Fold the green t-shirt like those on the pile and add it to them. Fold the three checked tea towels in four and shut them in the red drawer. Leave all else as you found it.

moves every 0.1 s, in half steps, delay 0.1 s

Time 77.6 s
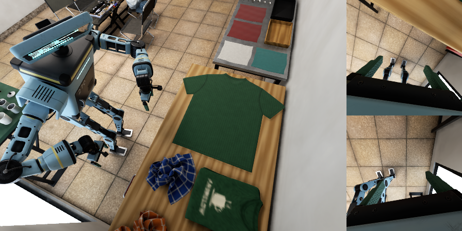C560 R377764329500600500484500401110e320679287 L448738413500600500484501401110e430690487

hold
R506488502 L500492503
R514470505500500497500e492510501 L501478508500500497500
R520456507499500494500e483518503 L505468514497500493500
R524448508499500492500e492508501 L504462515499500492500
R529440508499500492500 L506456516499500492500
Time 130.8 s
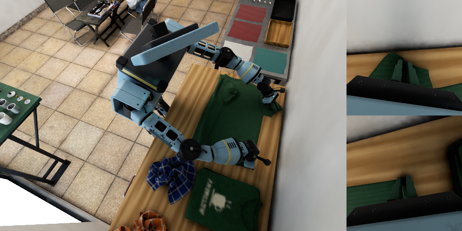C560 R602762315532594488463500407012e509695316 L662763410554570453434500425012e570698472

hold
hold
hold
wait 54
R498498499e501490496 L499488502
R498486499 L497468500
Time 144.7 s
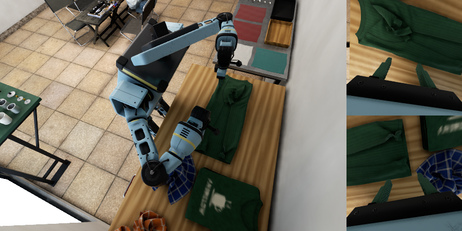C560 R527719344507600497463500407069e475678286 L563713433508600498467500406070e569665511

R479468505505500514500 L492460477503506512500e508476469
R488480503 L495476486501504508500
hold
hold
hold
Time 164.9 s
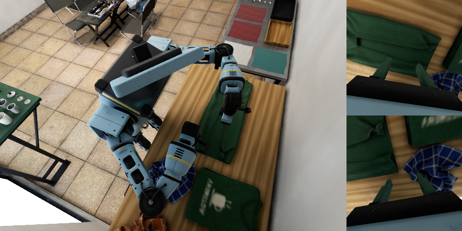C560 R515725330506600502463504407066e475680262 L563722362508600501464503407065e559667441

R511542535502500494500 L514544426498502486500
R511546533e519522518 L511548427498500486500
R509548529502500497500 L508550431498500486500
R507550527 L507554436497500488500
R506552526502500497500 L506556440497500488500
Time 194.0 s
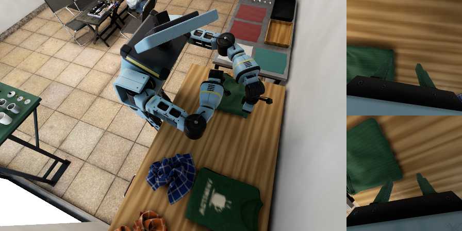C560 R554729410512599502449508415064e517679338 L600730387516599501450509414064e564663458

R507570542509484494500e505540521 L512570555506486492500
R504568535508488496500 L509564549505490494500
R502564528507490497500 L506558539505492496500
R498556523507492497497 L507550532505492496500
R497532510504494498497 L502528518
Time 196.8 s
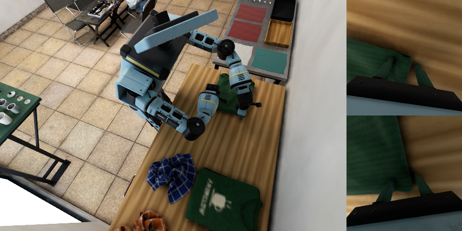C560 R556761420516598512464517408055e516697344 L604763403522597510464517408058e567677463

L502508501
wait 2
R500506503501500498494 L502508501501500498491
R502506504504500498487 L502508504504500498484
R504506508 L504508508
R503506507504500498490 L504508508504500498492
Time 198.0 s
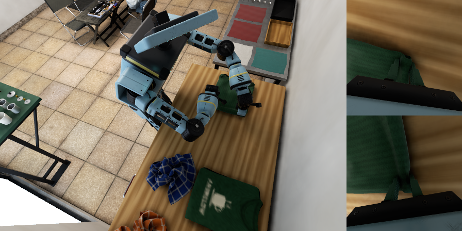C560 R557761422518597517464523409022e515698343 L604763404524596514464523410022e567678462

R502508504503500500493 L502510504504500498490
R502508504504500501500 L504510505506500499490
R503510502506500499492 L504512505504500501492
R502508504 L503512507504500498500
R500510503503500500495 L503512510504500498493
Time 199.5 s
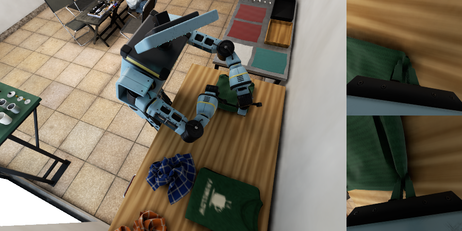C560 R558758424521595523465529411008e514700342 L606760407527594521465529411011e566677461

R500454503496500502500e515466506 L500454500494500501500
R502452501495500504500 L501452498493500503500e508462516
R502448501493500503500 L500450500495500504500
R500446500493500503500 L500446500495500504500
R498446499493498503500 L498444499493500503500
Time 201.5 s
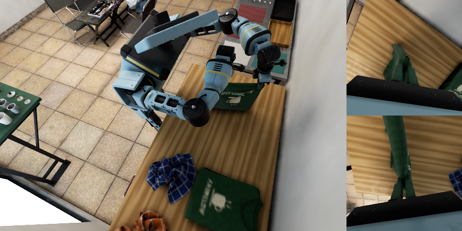C560 R557690407509600499496500400008e517654342 L607691404516599499496500400010e566641475

R507450443488474503500e472448485 L506452492488476503500e494490498
R508462444488476503500e471452486 L503460492489474502500e492488497
R511468444487476501500e472458487 L501466491487474501500
R510472445487474498500e471462486 L499472492487476498500
R511474447486474495500e470468483 L499474492487476498500
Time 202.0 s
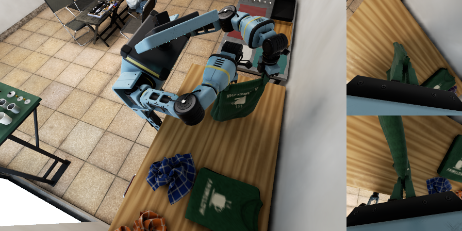C560 R559678391509599490520488403008e509640337 L608679402516598491520488403010e564637474

R514478446486474495500 L500478490486474499500
R516482447487474498500 L501482488486474499500
R519480447487476498500 L499480487487476498500
R517484448488476496500 L499484487488478499500
R519486450488476496500 L499484487487476498500
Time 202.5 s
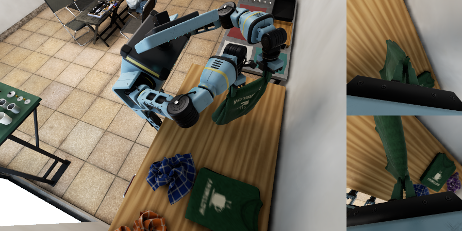C560 R563672376516597481542476413008e503636333 L608674399521596483541476412010e563634476

R521488451488476496500 L499488487487476498500
R521488454488476496500 L498490489487476498500
R522490459489476495500 L498492489488478496500
R522492462489478495500 L500490490489478495500
R522494462490478493500 L500492490491478496500
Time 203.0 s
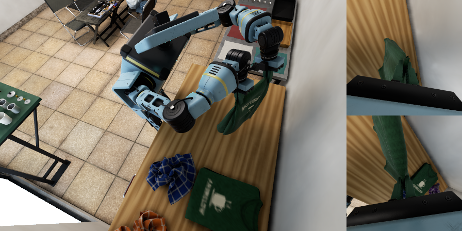C560 R569669364525594476559465427008e500637328 L608671395528593477559465427009e563632478

R525494462491478491500 L500492490492480494500
R526494464491478491500e484502484 L498494489491480491500e488480499
R525494469491480491500e485500487 L498494489490480493500e488482499
R524494470493480493500 L499494492492482494500
R525494472493480493500 L499496492492482494500
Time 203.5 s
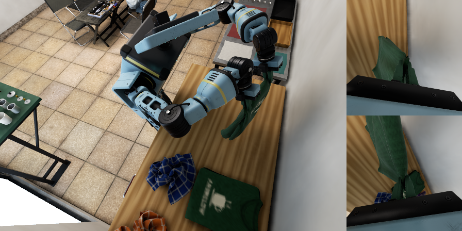C560 R576668354537589475569455444008e496638324 L607669393538589476569455443009e561628478

R527494473493482493500 L500494490493482493500
R526496474493484493500 L499496492493484493500
R525498476495484494500 L499496492492484494500
R524496478495484494500 L499498492494484495500
R522496479495484494500 L499498492494486495500
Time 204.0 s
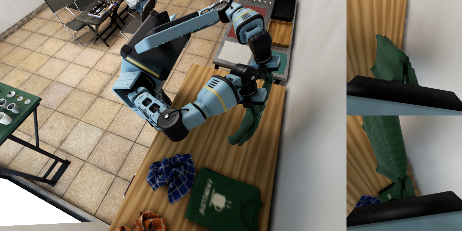C560 R583667346546586476575448458008e494641321 L607668390547585477574447459009e559626477

R521498481495486494500 L497498493494488495500
R521500485495488494500 L497498493496488495500
R518498488496488495500 L499498494496488495500
R509498491
R502500497498498499500
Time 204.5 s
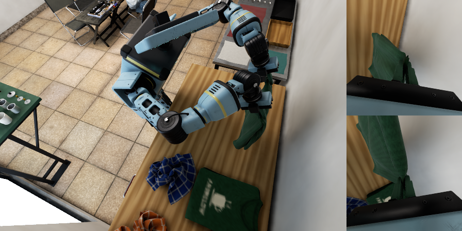C560 R588666342553582479576443469008e494643320 L607667388554582479576442470009e557624474

hold
hold
hold
hold
hold
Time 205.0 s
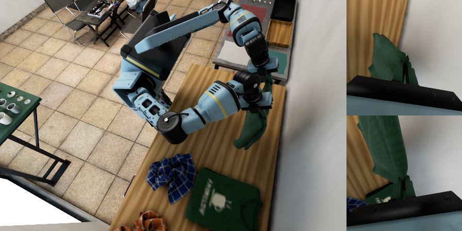C560 R588666342553582479576443470008e494644320 L607667388554582479576442470009e557624474

hold
hold
hold
hold
hold
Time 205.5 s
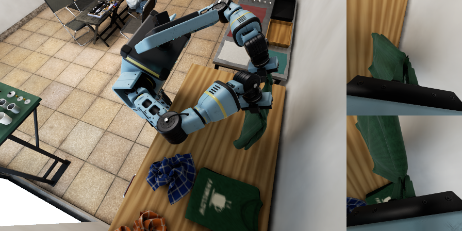C560 R588666342553582479576443470008e494644320 L607667388554582479576442470009e557624474

hold
hold
hold
hold
hold
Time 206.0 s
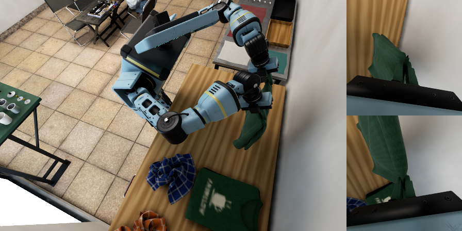C560 R588666342553582479576443470008e494644320 L607667388554582479576442470009e557624474

hold
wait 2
B500498500
B500495500
B500491500
B500488500
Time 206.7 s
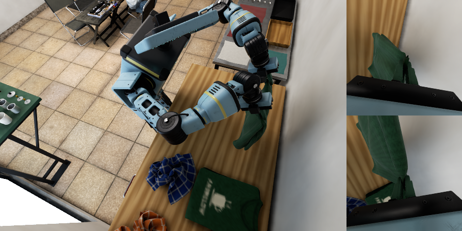C560 R588666341553582479576443470008e493644319 L606667387554582479576442470009e556624473

B500486500
B500483500
B500480500
B500477499
B500475499
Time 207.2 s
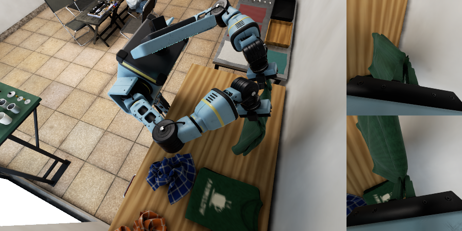C560 R584666332553582479576443470008e490644311 L603667378554582479576442470009e553624465

B501473500
B501471500
B500469499
B500467499
B500465500
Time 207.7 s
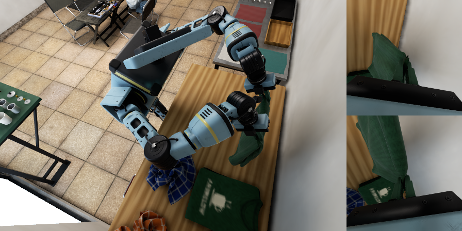C560 R578666316553582479576443469008e484644296 L597667363553582479576442469009e548624451

B500464500
B500464499
B500463499
B500461499
B501461500
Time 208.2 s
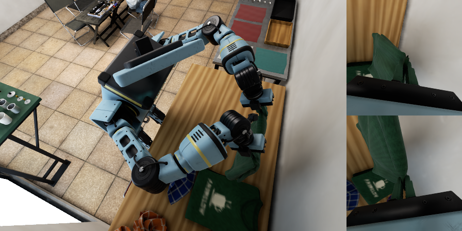C560 R571666297553582479576443469008e477644278 L589667344553582479576442469009e541624432

B501461500
B500462499
B500462499
B500463500
B500464500
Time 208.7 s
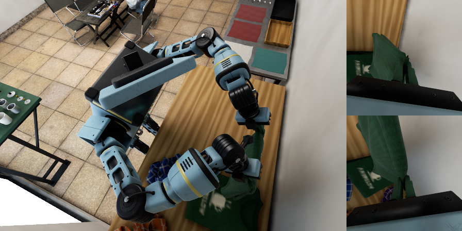C560 R562666277553582478576443469008e468644257 L581667323553582479576442469009e533624411

B500464499
B500466499
B500467500
B501469500
B501471499
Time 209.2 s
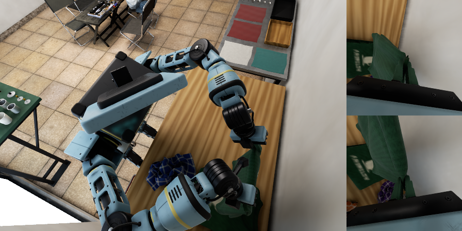C560 R555666259553582478576443469008e461644239 L574667305553582479576442469009e526624393

B500474499
B500476500
B500478500
B500481500
B500483500
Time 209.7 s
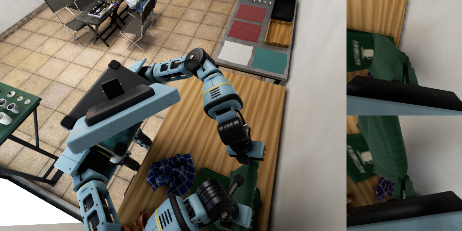C560 R550666246553582478576443469008e456644226 L569667292553582478576442469009e520624380

B500486500
B500490499
B500493499
B500495500
hold
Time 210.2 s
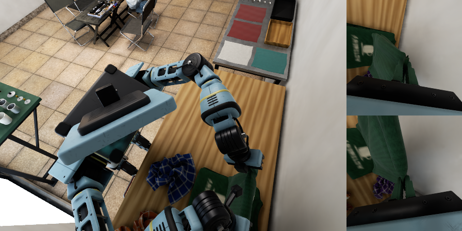C560 R547666240553582478576443469008e453644219 L567667286553582478576442469009e518624373

hold
hold
hold
hold
hold
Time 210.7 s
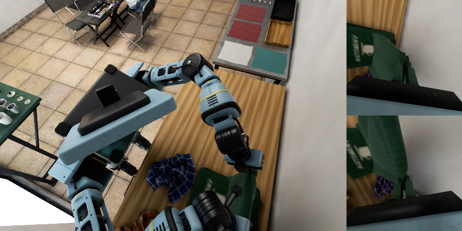C560 R548666240553582478576443469008e453644219 L567667286553582478576442469009e518624373

hold
hold
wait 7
R518500496498500496500 L518500496498500496500
R537498490495498489500 L537498490495500489500
R551500487495498486500 L549500486495498486500
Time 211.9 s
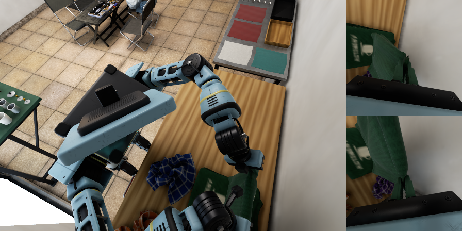C560 R549666239554581478575442469008e453644219 L568667286554581478575441469009e518625372

R558500485493498485500 L556498484493498485500
R560498482493498483500 L561498480493500483500
R564498480491500481500 L564498480491500481500e502518477
R568500478492500480500 L565500478491498481500
R572500478491498479500e526512519 L569500476492498480500
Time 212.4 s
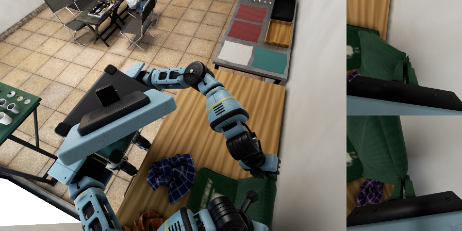C560 R565666235565571474566430473008e460647223 L584667281565571474566430473008e519630367

R576508473491498479500e531514522 L576510473492500480500
R577512472491498479500 L577516472491500479500
R568522475492500480500 L568524475492500480500
R554524480494500481500 L552524479493500483500
R531534488495500486500 L529534487494500488500
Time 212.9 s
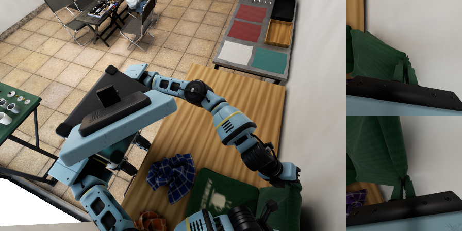C560 R585669227577556470552417480008e468653230 L604671274577556470552417479008e519644356

R511540495496500492500 L509540494496500492500
R499542502 L500542500
R496540502500500497500 L496540502500500497500
R496526499 L497524500
hold
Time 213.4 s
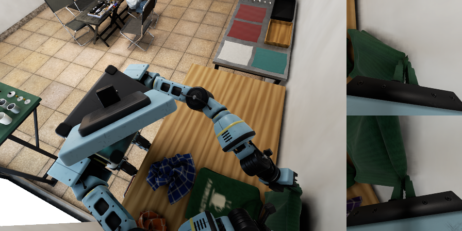C560 R589680226580550468547414482007e469660229 L607681272581550468547413482008e521650355

hold
L499500502
hold
hold
hold
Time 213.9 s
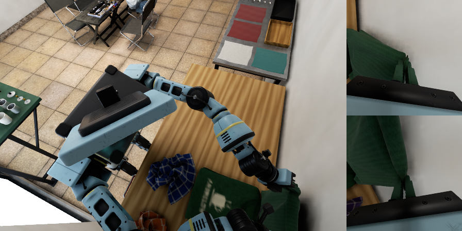C560 R588681226581550468547413482007e469660228 L607682272581550468546413482008e522650355

hold
hold
hold
hold
hold
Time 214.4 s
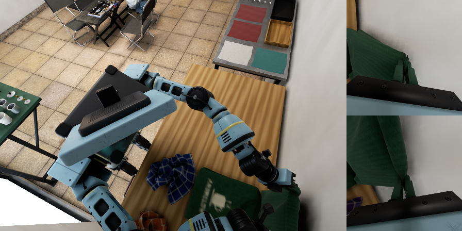C560 R588681226581550468547413482007e469660228 L607682272581550468547413482008e522650355

hold
hold
hold
hold
hold
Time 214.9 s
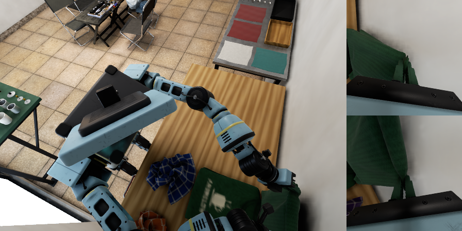C560 R588681226581550468547413482007e469660228 L607682272581550468546413482008e522650355

hold
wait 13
R489506505500500500500 L489504505502500501500
R479512509500500503500 L479510509502500504500
R470514511501500506500e484494484 L472514512501500506500e513488529
R467516511503500507500e483496483 L468518514501500506500e517494532
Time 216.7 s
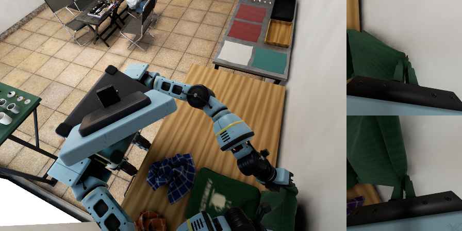C560 R586683227580551468548414481007e467661227 L604684273580552469548414481008e522648357

R466520513503500507500e480498480 L465522514503500507500
R463530513503500507500 L463526513503500507500
R463528513502500504500 L463528513504500505500e512500524
R462532515502500504500 L463534513504500505500e516512526
R462538515501500506500 L465538514501500506500e517516524
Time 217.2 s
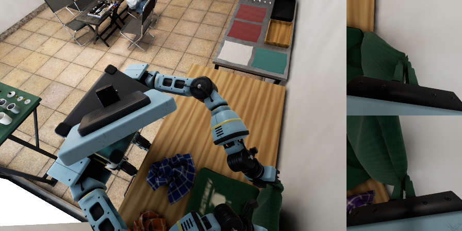C560 R576689231577556470552417479007e462661221 L595690277577556470552417479008e526646365

R465540514501500506500e491508489 L465540514501500506500e517520524
R465540514502500504500e483510486 L462542515502500504500e520536524
R463540513504500505500 L464542516502500504500e522552524
R462544515 L464546516503500507500e521560522
R462538515502500504500 L465540514e516556519
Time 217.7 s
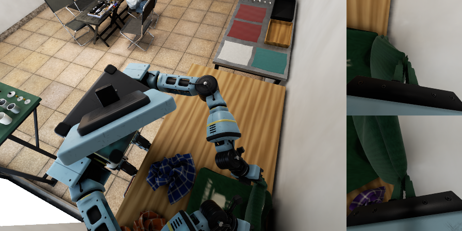C560 R566700235574561471556420478007e457664216 L584701281574561471556420478008e531655372

R462538515501500506500 L463538513502500504500e512552518
R463538513501500506500 L465536514502500504500e509552514
R466536513502500504500 L468534514502500504500e506550512
R469532512502500504500 L469534512502500504500e503546512
R472528512502500504500 L470530511502500504500e501540508
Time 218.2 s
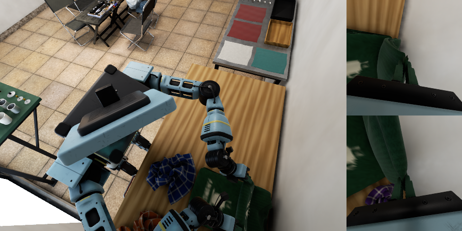C560 R556710239571564472559423476007e453668213 L575711285571564472560423476008e534670378

R472530512502500504500 L473530510e501540506
R476524510500500503500 L477524508500500503500e500538507
R481520506500500503500 L481522509502500504500e498536506
R489510505 L491512506e499522502
hold
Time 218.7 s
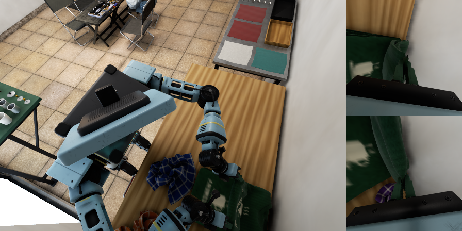C560 R549717241570566472562425475007e450670211 L568718288569567473562426475008e535680380

R500500500
hold
hold
hold
R504500498 L502500497 B498501500
R506500495 L506500495 B496501500
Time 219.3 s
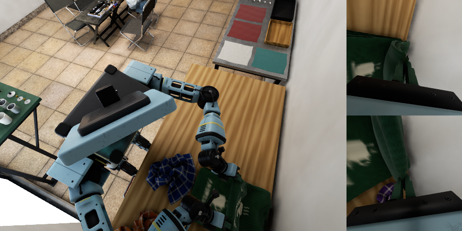C560 R549718241569567472562425475007e450670211 L567719288569567473562426475008e535681380

R509500494 L509500494 B494501500
R511498491 L511498491 B493501501
R515500489 L514500488 B491502501
R517500487 L518500486 B489502500
R518500486 L519500487 B488503500
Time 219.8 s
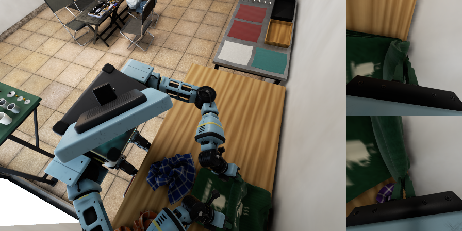C560 R549718241569567473562426475007e448671214 L568719288569567473562426475008e531681380

R522498484 L521498485 B487503501
R523498485 L522500484 B486503501
R524498483 L523500482 B485503501
R524500480 L526498482e494492481 B485503501
R523500482 L524498480e492490480 B485503501
